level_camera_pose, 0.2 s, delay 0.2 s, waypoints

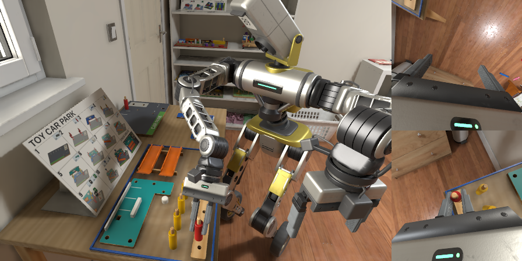R 16 514 377, -18 79 -59, -96 0 29, 21. L 244 372 278, 0 100 0, 99 0 11, 110. Base. Camera 613, 1 51 86, 100 -2 0
R504629344482579441404500529021 L561593319500600500599500511110 B500500500

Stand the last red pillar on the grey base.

R497615360481578441405500530000 L561593320500600500599500510110
